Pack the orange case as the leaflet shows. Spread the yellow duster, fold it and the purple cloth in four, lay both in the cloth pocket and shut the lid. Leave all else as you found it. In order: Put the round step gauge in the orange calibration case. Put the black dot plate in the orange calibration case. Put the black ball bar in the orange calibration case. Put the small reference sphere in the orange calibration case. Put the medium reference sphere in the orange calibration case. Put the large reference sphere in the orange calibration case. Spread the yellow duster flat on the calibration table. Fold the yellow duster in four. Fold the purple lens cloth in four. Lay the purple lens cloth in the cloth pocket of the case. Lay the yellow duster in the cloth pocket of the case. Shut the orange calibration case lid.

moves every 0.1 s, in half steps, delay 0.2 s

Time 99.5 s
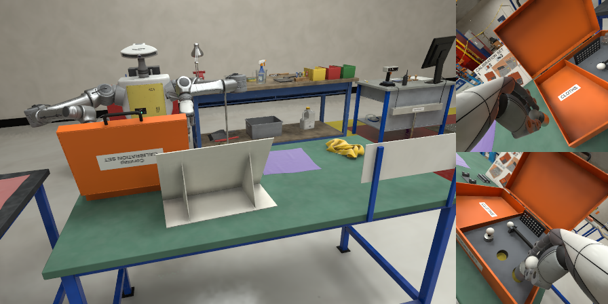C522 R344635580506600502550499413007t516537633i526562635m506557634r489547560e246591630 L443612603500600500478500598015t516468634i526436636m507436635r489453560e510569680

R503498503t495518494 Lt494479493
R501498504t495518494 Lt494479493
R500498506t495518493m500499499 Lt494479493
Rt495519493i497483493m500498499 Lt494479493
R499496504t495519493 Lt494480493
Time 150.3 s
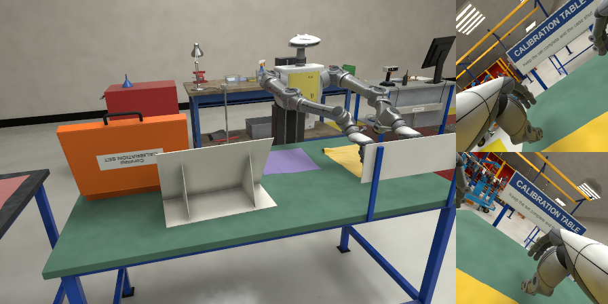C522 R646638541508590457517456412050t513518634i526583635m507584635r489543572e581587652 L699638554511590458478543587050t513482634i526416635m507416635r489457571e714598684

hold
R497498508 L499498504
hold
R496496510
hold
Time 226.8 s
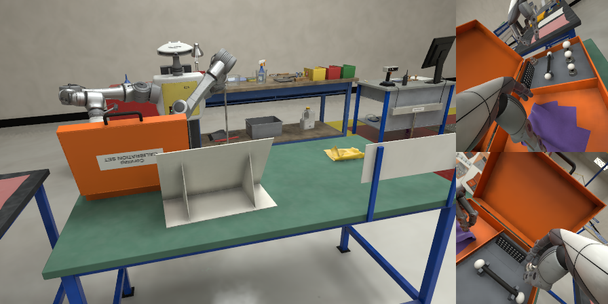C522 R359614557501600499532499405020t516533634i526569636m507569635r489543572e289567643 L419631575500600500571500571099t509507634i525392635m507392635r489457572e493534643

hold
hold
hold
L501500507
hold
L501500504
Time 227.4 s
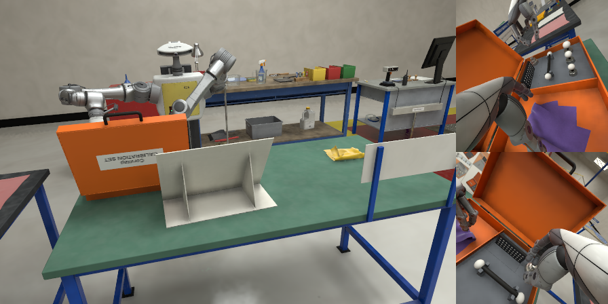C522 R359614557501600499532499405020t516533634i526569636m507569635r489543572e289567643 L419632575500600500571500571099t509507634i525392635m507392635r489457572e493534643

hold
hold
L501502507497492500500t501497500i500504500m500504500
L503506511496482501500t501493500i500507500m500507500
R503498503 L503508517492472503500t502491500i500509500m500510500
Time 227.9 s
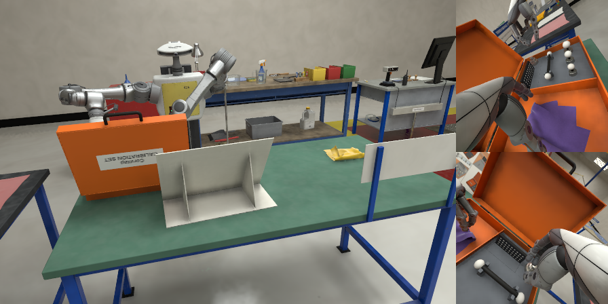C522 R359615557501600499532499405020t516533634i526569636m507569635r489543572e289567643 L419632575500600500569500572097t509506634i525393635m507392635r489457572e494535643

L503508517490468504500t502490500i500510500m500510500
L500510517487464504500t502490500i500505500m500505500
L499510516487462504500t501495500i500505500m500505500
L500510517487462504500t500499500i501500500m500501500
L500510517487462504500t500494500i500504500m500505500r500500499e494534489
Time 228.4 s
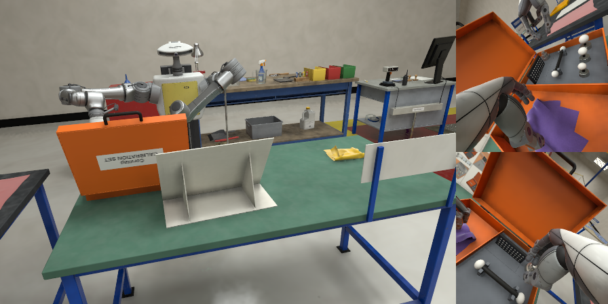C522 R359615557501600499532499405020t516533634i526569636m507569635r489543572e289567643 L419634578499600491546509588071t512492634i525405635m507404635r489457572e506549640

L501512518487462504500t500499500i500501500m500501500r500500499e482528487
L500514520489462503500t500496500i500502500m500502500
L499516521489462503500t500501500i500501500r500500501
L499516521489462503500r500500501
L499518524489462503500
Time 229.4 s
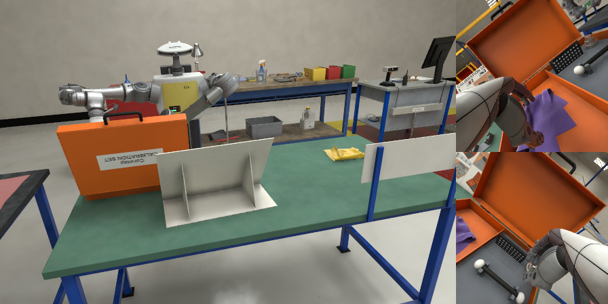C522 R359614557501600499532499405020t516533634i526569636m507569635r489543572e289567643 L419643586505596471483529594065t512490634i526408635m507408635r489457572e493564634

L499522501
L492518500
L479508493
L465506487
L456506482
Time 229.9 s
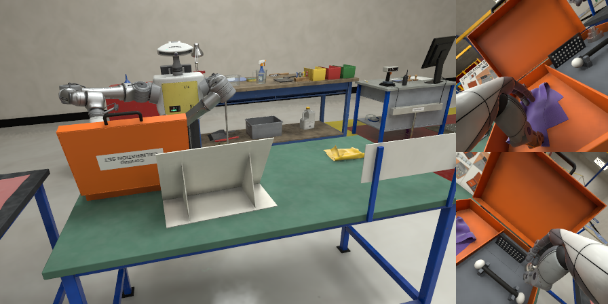C522 R360614558501600499532499405020t516533634i526569636m507569635r489543572e289566643 L417648585506596471481529594065t512490634i526408635m507408635r489457572e490569633

L455504478e453510496
L459504473
L465504470497498500500
L469502469
L473494468
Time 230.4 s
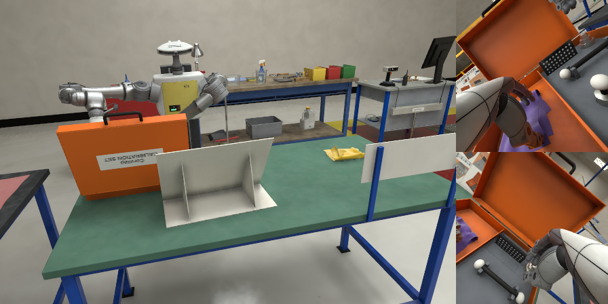C522 R359615557501600499532499405020t516533634i526569636m507569635r489543572e289565643 L407648579506596472481528594067t512492634i526408635m507408635r489457572e480570633

L483472477
L493444490t500498500e494464503
L501416501e504446504
L503404506e510440507
L503414503e507448507
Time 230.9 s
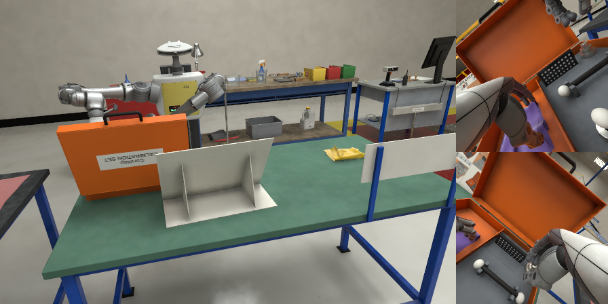C522 R359615557501600499532499405020t516533634i526569636m507569635r489543572e289566643 L403641574506596471481529594066t512490634i526408635m507408635r489457572e476568633

L500438503
L500466500
hold
hold
L501498504
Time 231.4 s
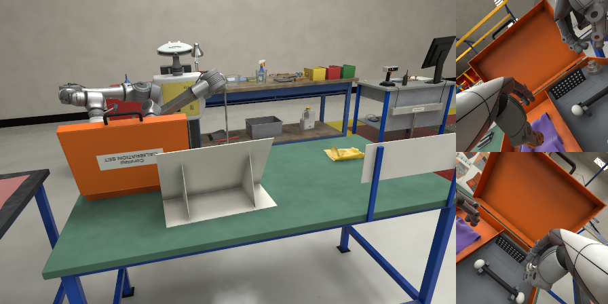C522 R359615557501600499532499405020t516533634i526569636m507569635r489543572e289566643 L403626574506596471481529594065t512490634i526408635m507408635r489457572e478556634

R506498503t500498500i500502500m500502500 L504498504
R525498506t499495500i500505500m500505500 L524496504503502500500
R551500508500498500500t499491500i500508500m500508500 L550494504504504501500
R585500511501496501500t498490500i500510500m500510500 L579492503506506500500e576486508
R606500512500494503500t498489500i500511500m500511500 L598492504508508500500e595482515
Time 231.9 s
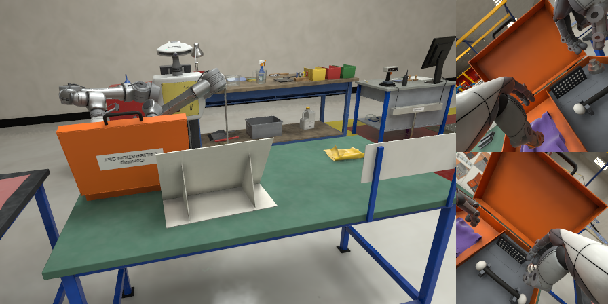C522 R362615558501600499532499405027t515529634i526572636m507572635r489543572e290566642 L406625574506596472481529594065t512490634i526408635m507408635r489457572e480556634

R616500514499492501500t498489500i500511500m500511500 L607488505510510501500e605482522
R617500515500492500500t498489500i500511500m500511500 L609488507510510501500e605486528
R616500517500492500500 L607488505508508500500e603486535
R616502517500492500500 L609490504511508500500e599490539
R617502515500492500500 L610490505511508500500e596488545
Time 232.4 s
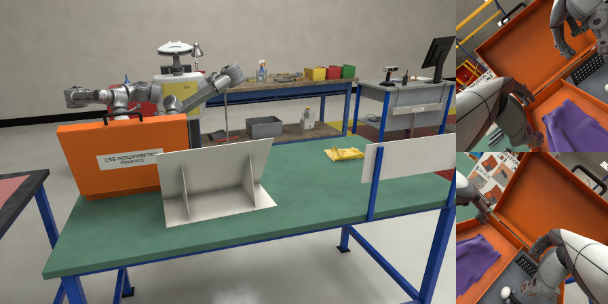C522 R392616561500600500538500408063t512512634i526590636m507590636r489543572e306569626 L434623576503598479489521597065t512490634i526408635m507408635r489457572e510551641

R619502514500492500500 L610488505510510501500e591486551
R617502515499492501500 L610490505510510501500e584484555
R616502517497492500500 L610490505510508501500
R617500515499492499500 L609488507508508500500
R617502515500492500500 L609488507508508500500
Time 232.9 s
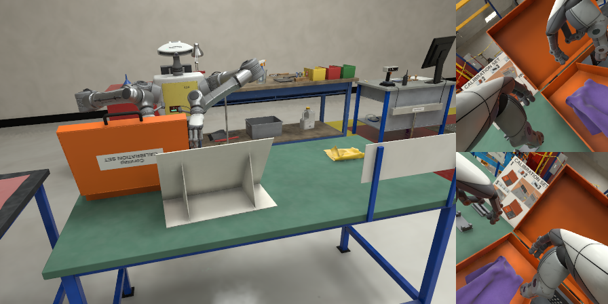C522 R422617564499600500544500410065t512510634i526591636m507592635r489543572e327571614 L461621577501599488497512599065t512490634i526408635m507408635r489457572e533547655

R617502515500492500500 L607490505511508500500e555484558
R615502515499494499500 L609490504511508500500e547482555
R612500515499494499500 L603488504508510500500e540484551
R605502514499494499500 L598488504508508500500e533486547
R585502511499494499500 L578490504507506501500e521490532
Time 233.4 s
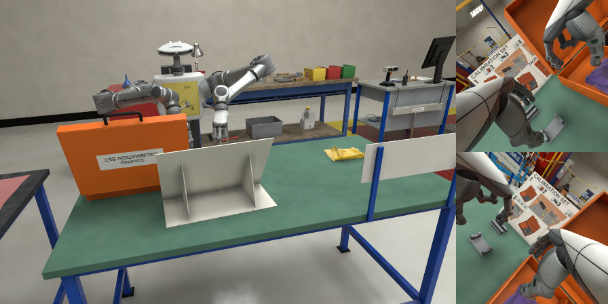C522 R451618568499600501550501413065t512510634i526591636m507592635r489543572e353572607 L489619578500600496505504600065t512490634i526408635m507408635r489457572e548543671

R559502508499496499500 L555494504506504500500e511494520
R530498504 L527494501
R507498501499498499500 L507496501
hold
hold
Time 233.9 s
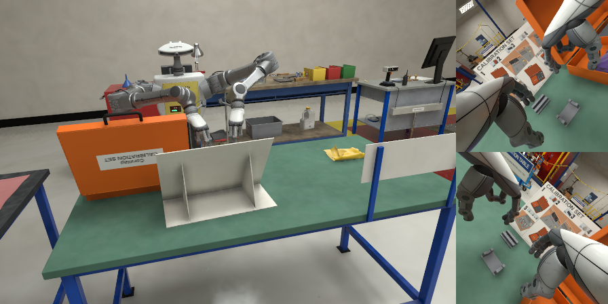C522 R466618569499600500553501415065t512510634i526591636m507592635r489543572e366572606 L502618579500600500509500600065t512490634i526408635m507408635r489457572e551542677

R497498503
hold
L496498501
R496498501 L494498500
hold
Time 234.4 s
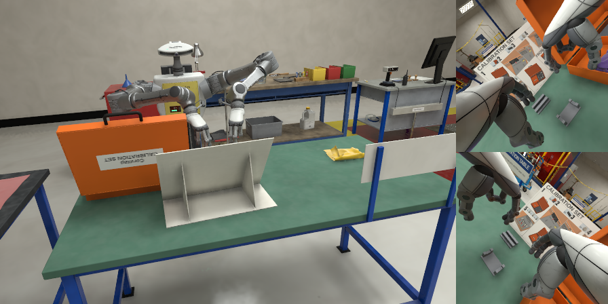C522 R465618569500600500553500415065t512510634i526591636m507592635r489543572e366572606 L502618579500600500508500600065t512490634i526408635m507408635r489457572e551542677

hold
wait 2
B500503500
B501509500
B501516500
R503500503 B501523499
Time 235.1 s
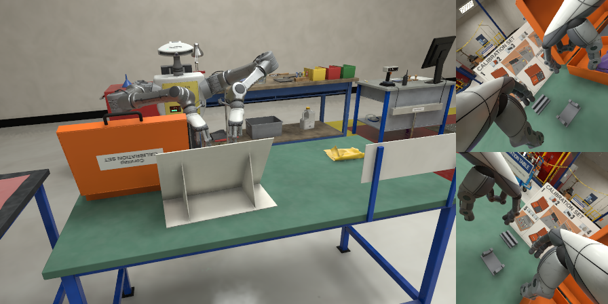C522 R465618569500600500553500415065t512510634i526591636m507592635r489543572e367572606 L502618579500600500508500600065t512490634i526408635m507408635r489457572e552542677

B501530499
B502537499
B503543500
B503549499
B503554499
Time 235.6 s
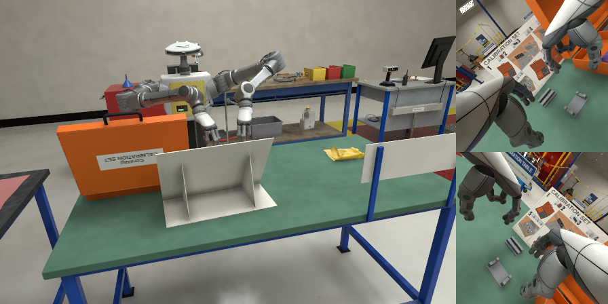C522 R479618572500600500553500415065t512510634i526591636m507592635r489543572e382572609 L516618581500600500509500600065t512490634i526408635m507408635r489457572e568542679

B503558499
B504563499
B504567499
B504570499
B504573499
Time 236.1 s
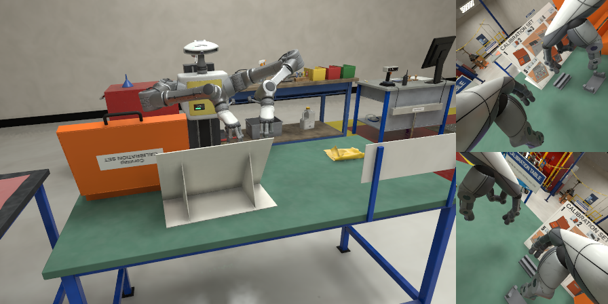C522 R504618576500600500553500415065t512510634i526591636m507592635r489543572e405572613 L541618585500600500509500600065t512490634i526408635m507408635r489457572e591542683

B504576499
B504577499
B504577499
B505577499
B505577499
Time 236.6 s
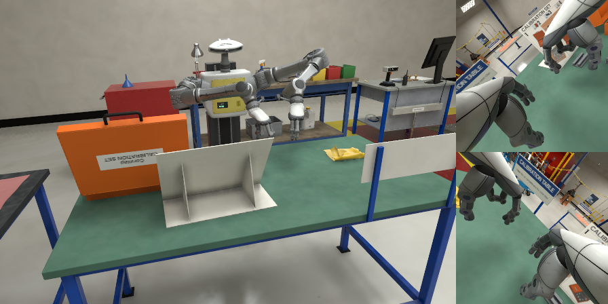C522 R545618583500600500552500415065t512510634i526591636m507592635r489543572e449572621 L581618592500600500509500600065t512490634i526408635m507408635r489457572e635542690

B504576499
B504574499
B504571499
L496496501 B504568499
B504565498
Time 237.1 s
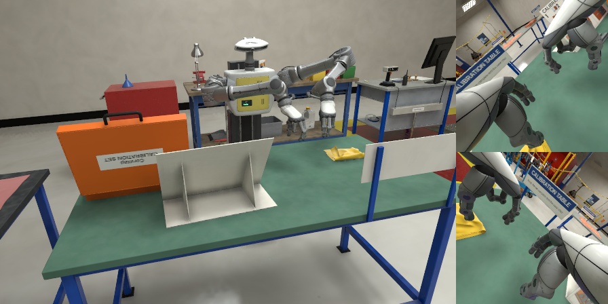C522 R583618589499600500552500415065t512510634i526591636m507592635r489543572e486572627 L619618598500600500510500600065t512490634i526408635m507408635r489457572e673542695

B504560499
B503555499
B502551499
B502545499
B502539500
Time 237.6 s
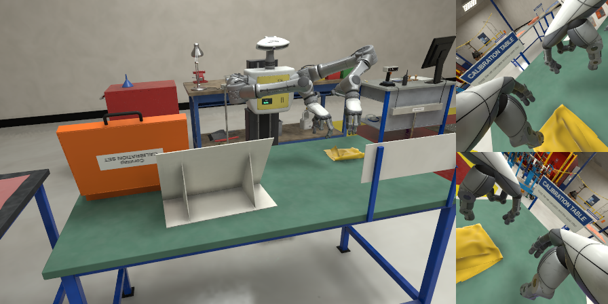C522 R613618593499600500552500414065t512510634i526591636m507592635r489543572e515572633 L649618602500600500510500599065t512490634i526408635m507408635r489457572e702541699

B502532500
B502526499
B501519499
B501512500
hold
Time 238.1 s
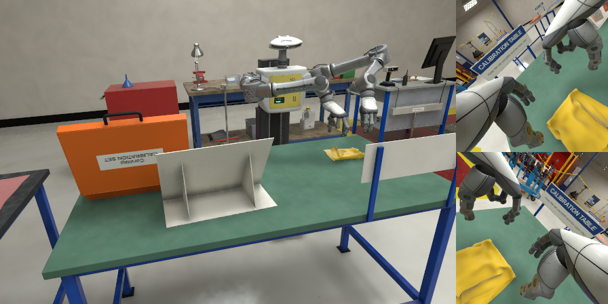C522 R629618596499600500551500414065t512510634i526591636m507592635r489543572e531572635 L666618604500600500510500599065t512490634i526408635m507408635r489457572e718541701

hold
hold
hold
hold
hold
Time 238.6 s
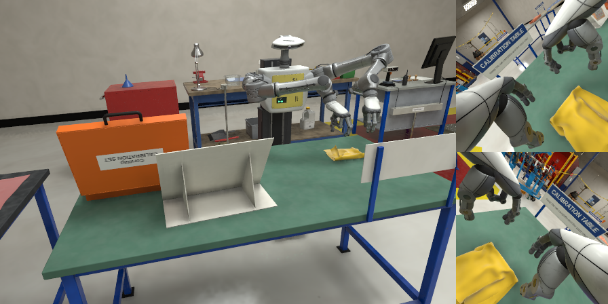C522 R631618596500600500551500414065t512510634i526591636m507592635r489543572e532572635 L667618605500600500510500599065t512490634i526408635m507408635r489457572e719541702

hold
hold
R499514501500496500500 L490514499500504500500
R504532501500494500500 L483532497500508500500
R508554500500490500500 L473556493500512500500
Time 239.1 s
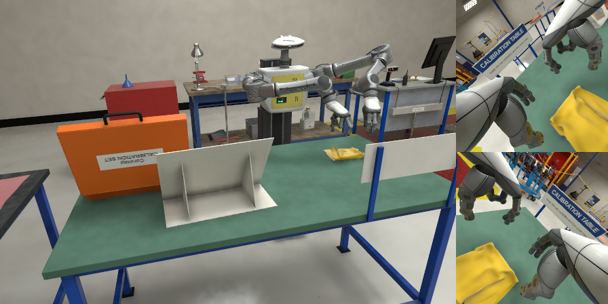C522 R631618596500600500551500414065t512510634i526591636m507592635r489543572e532572635 L668618605500600500510500599065t512490634i526408635m507408635r489457572e719542702

R513566499499488499500 L467568490500516500500
R510572499499488499500 L466574489500516500500
R510568499500488497500 L466570489499514499500e482544462
R508554500 L473556493499510499500
R504536501500494500500 L480538497499506501500
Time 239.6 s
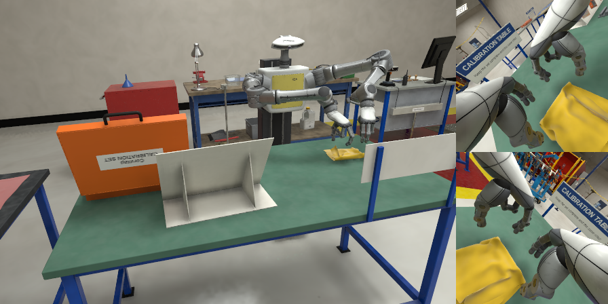C522 R634634596499600500559500420065t512510634i526591636m507592635r489543572e534582635 L661634602500600501522499597065t512490634i526408635m507408635r489457572e716552693

R503516503 L489518500499504501500
R500504503 L496504501
L499498501500500500500
hold
hold
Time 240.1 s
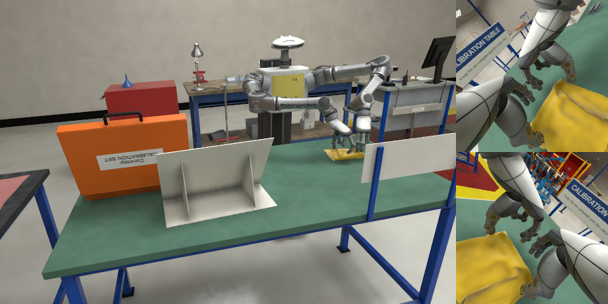C522 R636641596500600500562500422065t512510634i526591636m507592635r489543572e534585635 L658641601500600500527500596065t512490634i526408635m507408635r489457572e715556691

R499518501499500499500t501503500i500499500m500498500 L499518501t500498500i500502500m500502500
R500538503t501507500i500496500m500495500 L499538501t501495500i500505500m500505500
R500550503499500499500t501506500m500495500 L500548503497500500500
R500544503t501505500i500496500m500495500 L499542501t501496500i500505500m500505500
R497530503497502497500t501504500i500495500m500495500 L499532504t501496500i500505500m500505500
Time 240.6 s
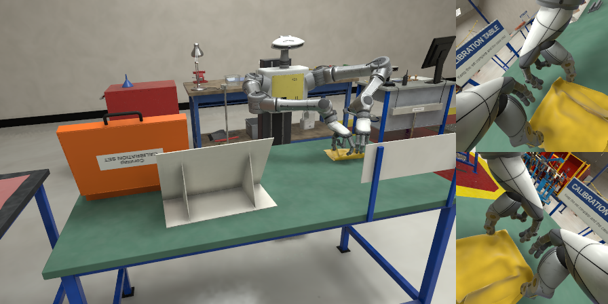C522 R636646596500600500562500422058t513515634i526589636m507588636r489543572e535589636 L658646601500600500527500596059t512487634i526411636m507411635r489457572e716561690

R496520504i500495500m500495500 L499520504i500505500m500505500
R494508503t501503500i500495500m500495500 L500508506t501496500i500505500m500505500
R494504506t501504500i500494500m500495500 L500504506i500505500m500505500
R494504506i500494500m500495500 L501504507t501496500i500505500m500505500
R493504507t501503500i500494500m500495500 L500504508i500505500m500505500
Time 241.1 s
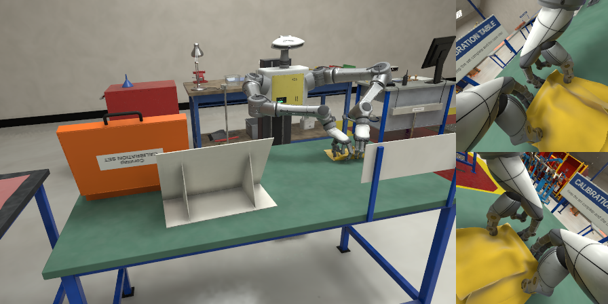C522 R635652596501600498562498421045t514520634i526582636m507581636r489543572e534591636 L658652601500600499527501596046t513481634i526419636m507419635r489457572e717565690

R494504509t501503500i500494500m500495500 L501504510t501497501i500505500m500505500
R494504509t500503501i500494500m500495500 L501504510499500501500t500497501i500506500m500505500
R494504509t500502501i500494500m500495500 L501504510t500497501i500506500m500505500
R494504509t500503501i500494500m500495500 L500504511t501496500i500506500m500505500
R494504509t501504500i500494500m500494500 L499506510t501496500i500506500m500505500
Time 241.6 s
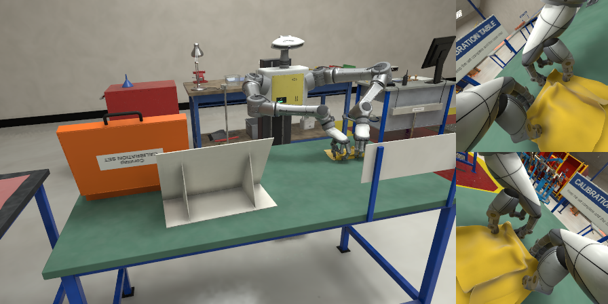C522 R634652597501600498562498421030t515526634i526572636m507573636r489543572e532591636 L659651603500600499527501596033t514475634i526427636m507426635r489457572e718566691

R494504509t501504500i500493500m500494500 L499506510t501496500i500506500m500505500
R494506509t501504500i500493499m500494499 L501504510i500507500m500505500
R494504509i500492499m500494499 L501504510t501497500i500507499m500506499
R493504510t500503500i500492499m500495500 L500506511t500497500i500508499m500506499
R493506510t501503500m500495500 L500506511t500497500i499508499m500506499
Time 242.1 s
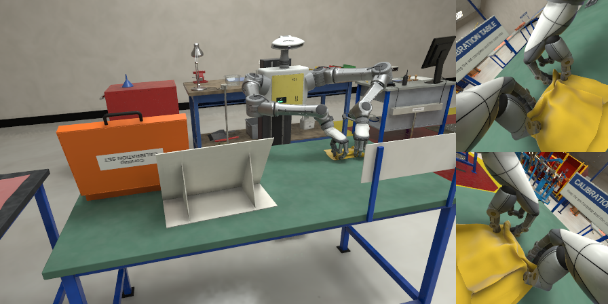C522 R633652599501600498562498421017t516532634i526565636m507565636r489543572e531591636 L659651605500600498527501596020t515469634i526434636m507432636r489457572e719566692

R492506509t501503500i499492499m500495500 L501504510m500505500
Rt501503500i499496499m500494499 L503506508t500497501i499502499m500505500
R493506504t501504500m499496499 Lt500497501m500506500
Rm499498499 L503506506t501496500m499507499
Rt501505500 Lt501495500m499503499
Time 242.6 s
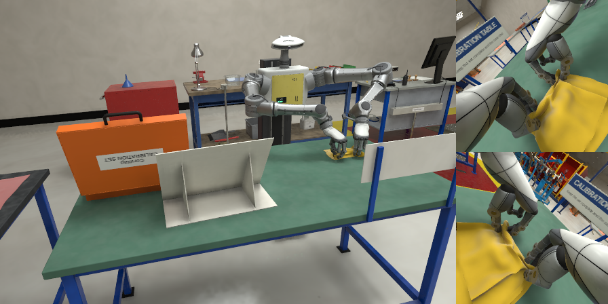C522 R633651600502600498562497421009t516536634i527561637m508560636r489543572e530591636 L659651606499600498527502596011t516465634i527436637m507438636r489457572e720566694

Rt501505500 Lt501494500m499503498
Rt501505500
Rt501507498i498492498m500494498r500500499 Lt501494498i499506498m500507497
Rt502518493i496486495m499489495r500500497 Lt502483493i497512496m499513494r500500497
R496498501t503528488i495480493m499484492 L500498503t503473489i496517494m498518492
R496480501501500501500t503528487i495481492m499484491r500500497 L500480503t503472487i496518493m498518491r500500497e494476497
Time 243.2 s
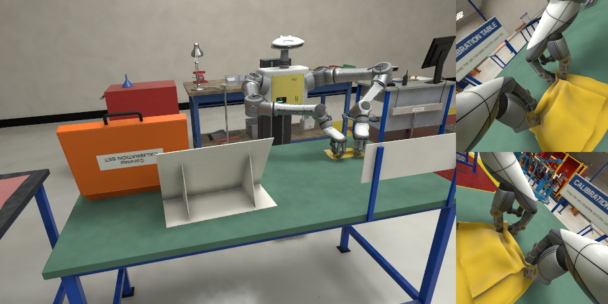C522 R632651600502600498562497421003t517541634i527561637m507559636r489543570e530591636 L659652606499600498527502596003t517458634i526437636m507440636r489457571e720566694

R494462503t503527487i495481492m499486492r500500497e500490500 L501462504501500499500t503473488r500500497e492460500
R494448503501500501500t503527488r500500497 L501448504t503474488r500500497e492456500
R494450503t503527488r500500497 L501448504t503474488r500500497
R496452499501500501500t503528488i496481492m496486493r500500497 L501452501501500499500t503474488r500500497
R496468499t503528488r500501497 L501466501t503474488r500499497
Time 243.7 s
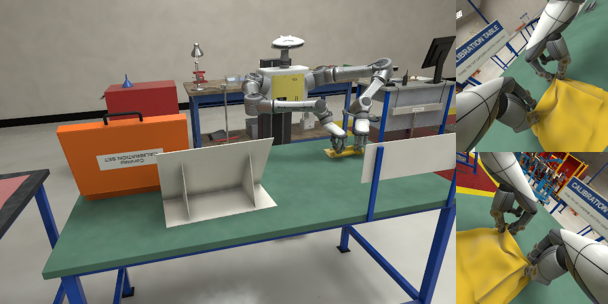C522 R632643601501600499562499421000t517542634i526560637m510557635r489543566e529587636 L659643607500600499527501596000t517456633i526439636m505442636r489456566e720558695

R494482500t503528487i495481492r500501497 Lt503474488r500499497
Rt503528487m495484492 Lt503474488r500499497
Rt503529487r500501498 Lt503474488r500499498
Rt503529487 Lt503474488
Rt503529487i494481492r500502499 Lt503474488r500498499
